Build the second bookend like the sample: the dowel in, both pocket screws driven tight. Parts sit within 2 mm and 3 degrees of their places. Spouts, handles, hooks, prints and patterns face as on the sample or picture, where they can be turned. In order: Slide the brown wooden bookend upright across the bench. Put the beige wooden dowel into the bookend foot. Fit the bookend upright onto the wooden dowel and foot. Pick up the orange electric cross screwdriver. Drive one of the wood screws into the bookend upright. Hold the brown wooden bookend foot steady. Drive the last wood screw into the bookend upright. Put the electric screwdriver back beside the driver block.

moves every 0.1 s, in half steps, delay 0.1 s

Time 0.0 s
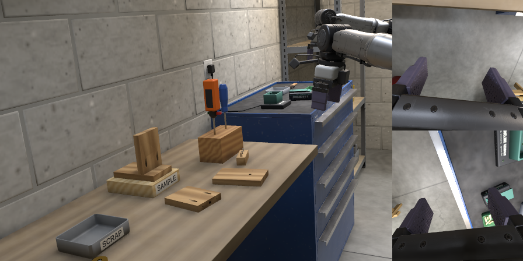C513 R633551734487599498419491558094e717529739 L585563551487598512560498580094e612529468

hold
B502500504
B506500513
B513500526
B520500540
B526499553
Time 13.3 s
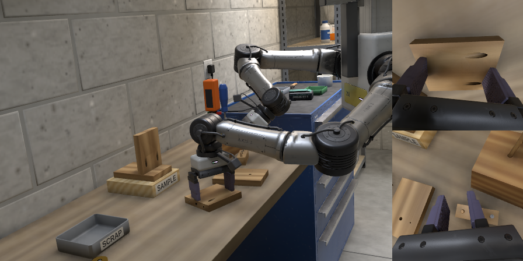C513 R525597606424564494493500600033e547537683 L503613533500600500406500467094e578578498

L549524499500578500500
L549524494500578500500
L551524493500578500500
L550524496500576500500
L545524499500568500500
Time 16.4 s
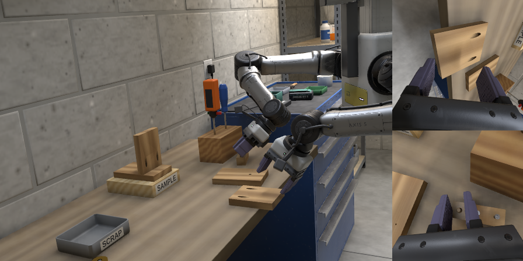C513 R525607606424564494493500600023e547544682 L543603520445575536443434549063e639546465

L527516482540490553500e542462501
L523524485540490553500
L519534490538490551500
L513538494537492550500
L503536498533492543500
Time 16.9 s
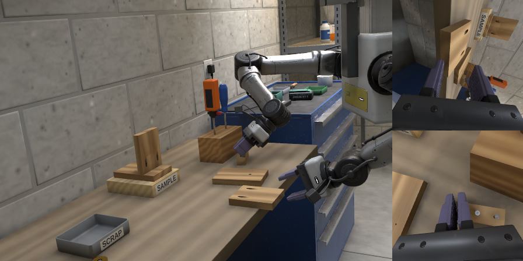C513 R525607606424564494493500600006e547544682 L549609517417528549478404517045e643546465

L498534501526494533500
L494524502517496522500
L496516501509498513500
L496506501504498507500
L498504501
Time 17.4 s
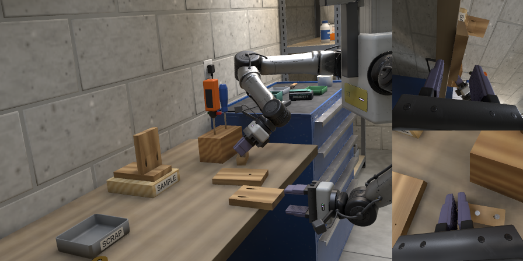C513 R525607606424564495493500600006e547544682 L549615517412501548499400501045e638555466

L500500500500500500500
hold
hold
hold
R500496500 L493500504
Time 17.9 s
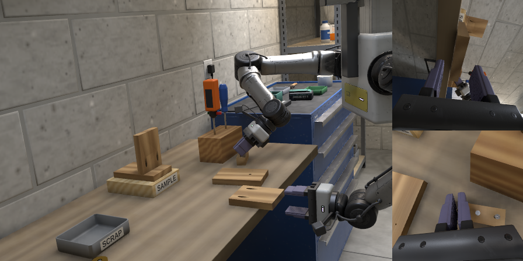C513 R525607606424564494493500600006e547544682 L549616517412500548500400500045e637556466

R500490500 L487500509
R500480500e502480499 L475500514
R500474500 L469500518
R501468497 L462500522
R500466493 L462500522500500500489
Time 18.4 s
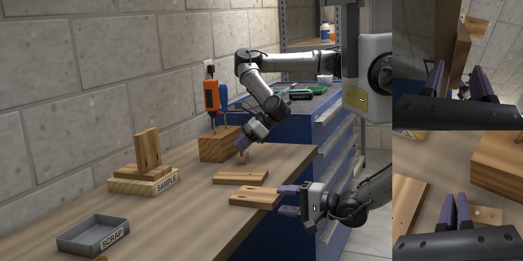C513 R525602606424564495493500600006e547540683 L542616520412500548500400500045e634561466

R501470476500496500500 L469500518
R502478456500492500500 L477500513
R504488433500488500500e499494451 L486500507
R505496416500484500500e500498438 L491500504500500500466
R506502403500482500500e502504427
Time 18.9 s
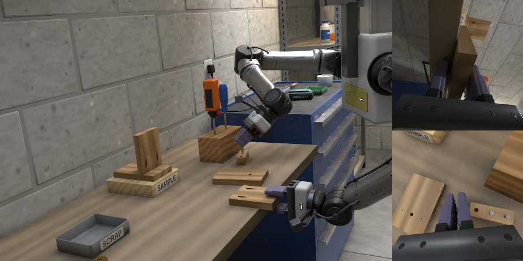C513 R526597593424564489485500599006e547537673 L537615523412500548500400500025e631565467

R506506400500482500500e505510427
R507504402500482500500
R508508406500482500500
R505512423498486501500
R503518443498490501500
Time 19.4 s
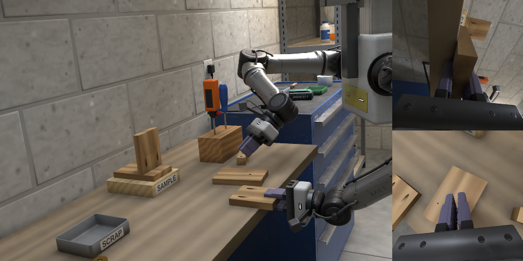C513 R528598571427565479472499596006e549540658 L536616523412500548500400500019e631565467

R502522467500494500500
R502524484500496500500
R501520494
R500512500e501502497
hold
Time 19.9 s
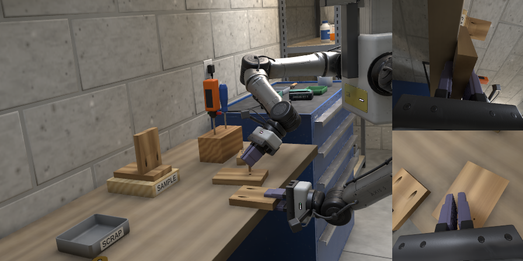C513 R528604565427564475468500595006e550545652 L537616523412500548500400500019e631565467

R498502501
hold
hold
L500494500
R501502502 L500488500
R501506502 L500480500
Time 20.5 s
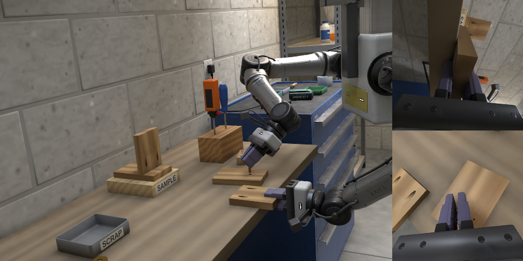C513 R528604565427564475468500595006e550545652 L537615523412500548500400500019e632564467

R500508500 L500472500
R500510500 L499468498
R502510499 L499468498
R500510500 L500476500
R500508500 L500484500
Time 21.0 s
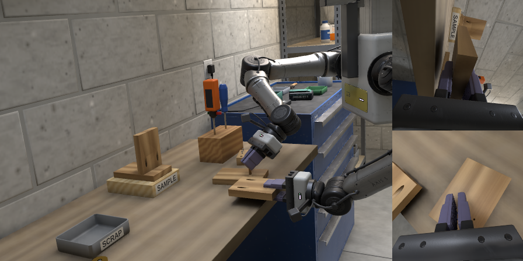C513 R528606565427564475468500595006e550546652 L537608523412500548500400500019e633561466

R500508500 L500492500
R500508500
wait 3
R500500500
hold
hold
L500498500
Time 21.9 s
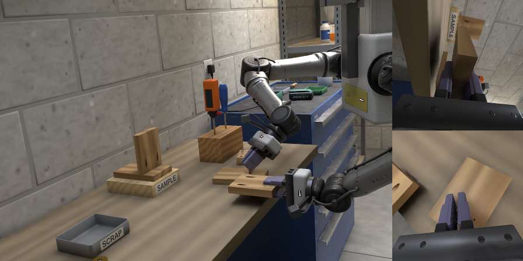C513 R528607565427564475468500595006e550547651 L537607523412500548500400500019e634560466

R500502500500500500510 L500496500
R500504500 L500494500497504502500
L501488502492508505500
L502480503486514507500
L502474506482520509500
R500496500 L502468506478524510500
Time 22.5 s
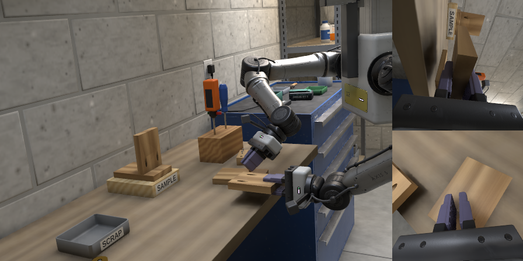C513 R528607565427564475468500595014e550547651 L537605524415500553503400505019e634558466

R500492500 L502464506476528511500
R498486501 L502464506474528512500
R498482504 L502464506475528514500
R495478508 L503464508475528514500
R497482509 L504466507474530512500
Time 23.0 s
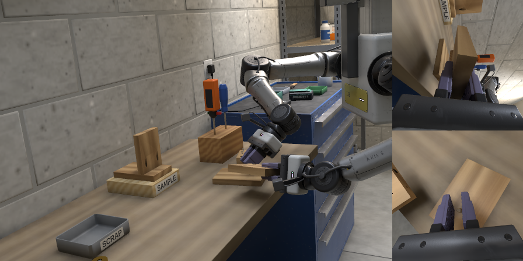C513 R528605565427564475468500595016e550546652 L537596526429506570516404524019e636554466

R496490512 L504472507473530513500
R497498509 L503474508473528513500
R495506508 L503476508474528512500
R498514504 L503478508474528512500
R499518503 L502480506475528514500
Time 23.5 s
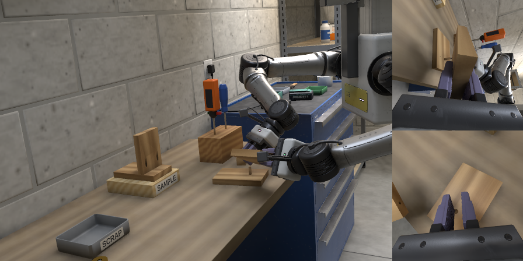C513 R527603568427564475468500595016e549545655 L538588527450519584535416540019e635553466

R501520502 L503480508475528514500
R504528502 L503480505474528512500
R504530502 L504482507474530512500
R505532504 L503480505474530512500
R505532504 L504482507474528512500
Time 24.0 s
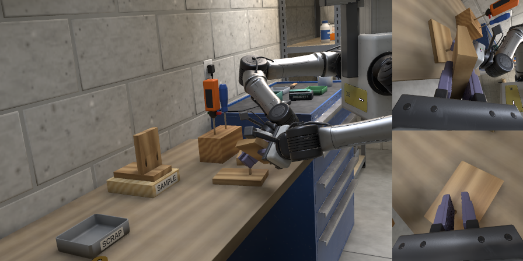C513 R527605568427563475468501595016e549547655 L539584529467533589553429546019e631554466

L506482506474528512500
R504526502e503504493 L506482506477528513500e484506501
R503512501 L506480506477528513500
R504496499 L506482506474528512500
R508476502503502498500 L505484508474528512500
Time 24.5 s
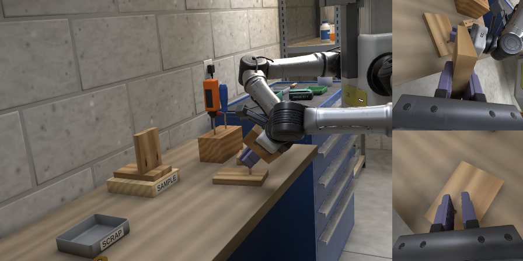C513 R527605568427563475468501595016e549546655 L539578530486552584574448544019e623557467

R512456511502504499500 L501486509474528512500
R517446534500506500500 L499488510474528512500
R525446560501510502500e495456544 L498492511474530512500
R533450591501514502500e496450563 L500496514476530511500
R538452609501516502500e497452576 L497498514474528512500
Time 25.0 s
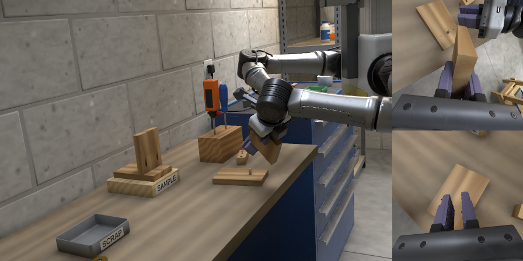C513 R531595575426564478472500596016e548539660 L540576532499568573587464534019e616557469

R538454621499518503500e499460587 L497498514474528512500
R539454618499516503500e505458585 L497496514474528512500
R535460604499516503500 L498496511474528512500
R527466585501514502500 L498496511474528512500
R519476562500510500500 L498496511474528512500
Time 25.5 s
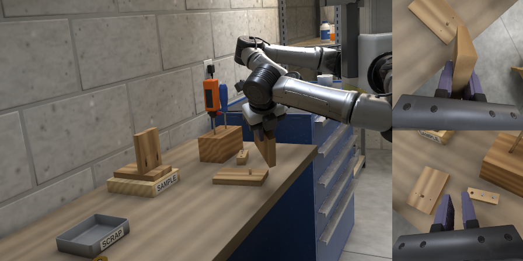C513 R541582605422562489487500599016e549527683 L539575536508585552597482516019e604558474

R511486538 L496496512475528514500
R507494517500502500500 L496494512475528514500
L494494513476528511500
L493496519475528509500
L491500527476526511500
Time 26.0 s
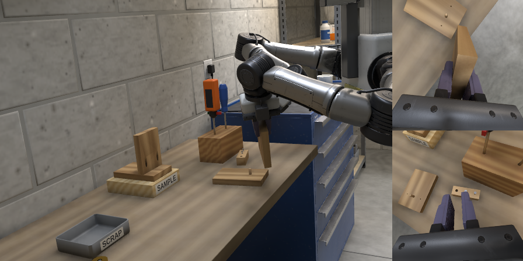C513 R544580612422562492490500599016e550526687 L538574539508595530600493493019e594557479

L489504541479524511500
L486506555481522510500
L483510569481520508500e439484545
R498500501 L480512575484520508500e441474546
L481516573484518508500e446468545
